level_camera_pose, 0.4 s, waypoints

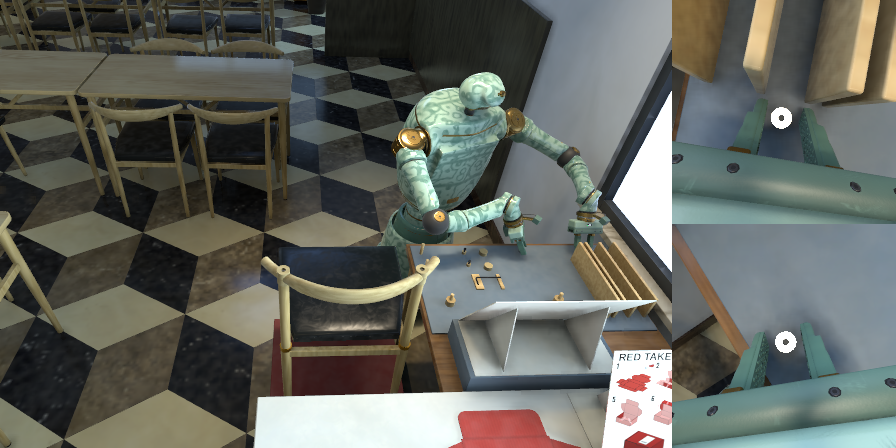R 773 1195 1312, 48 86 -16, -30 -1 -95, 35. L 1002 1195 1306, 3 86 -50, -100 0 -5, 35. Base. Camera 1976, 3 65 76, 100 -5 0
R693799578548586484470499405035 L750799577503586450400500495035 B500500500

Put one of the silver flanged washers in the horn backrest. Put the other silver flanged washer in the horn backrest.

L751799576503586449400500495035
